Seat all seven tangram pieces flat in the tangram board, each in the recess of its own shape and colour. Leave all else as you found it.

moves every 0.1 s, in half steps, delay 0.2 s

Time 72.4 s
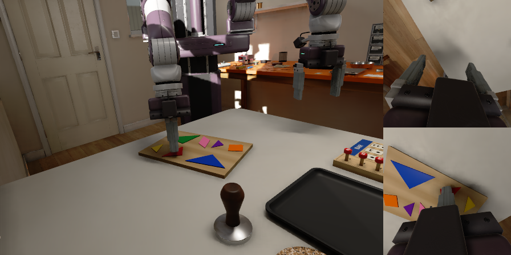C520 R490565383502598479400501492000e478474454 L586547413500600501400500494094e575448467

R497486505
R492474512502500501540
R478464520506500501540
R466458532511500501540
R453454543513500500540
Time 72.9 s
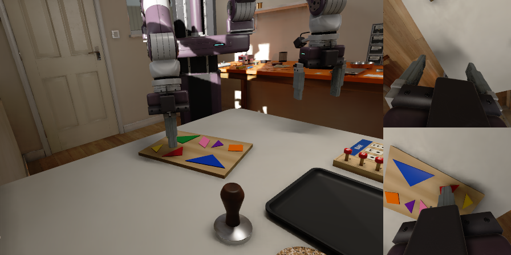C520 R488561385502598481400500492028e477468454 L587547413500600501400500493094e575448467

R444454552513500500540
R440452555515500501526
R441450553515500501500
R448452550514500503500
R456454543513500502500
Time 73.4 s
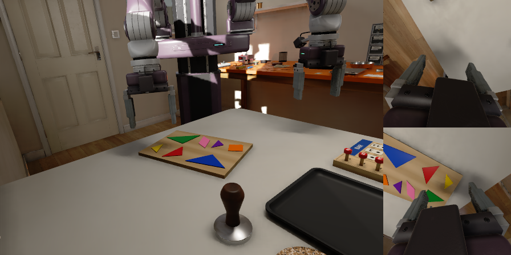C520 R474550396501600492400501492094e469450457 L586547413500600501400500493094e575448467

R468462531511500501500
R481470520
R491482509504500500500
hold
R499498502502500501500
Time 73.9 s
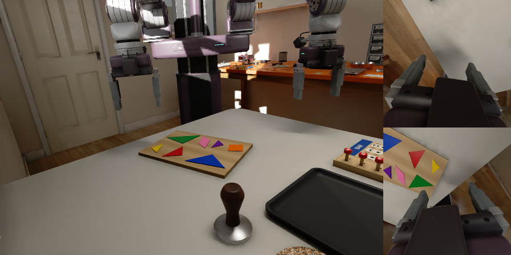C520 R466541403501600499400501492094e465442460 L586547413500600501400500493094e575448467

hold
hold
hold
hold
hold
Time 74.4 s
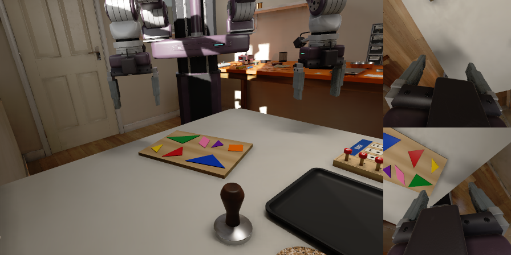C520 R466541403500600499400500492094e466443460 L586547413500600501400500494094e575448467

hold
hold
hold
hold
hold
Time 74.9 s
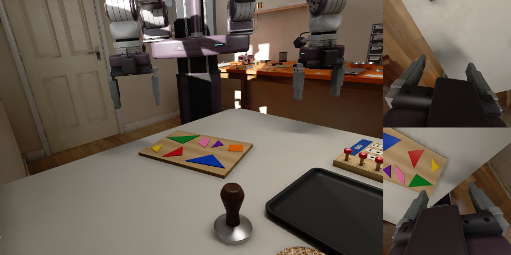C520 R466541403500600499400500492094e466443460 L586547413500600501400500493094e575448467

done
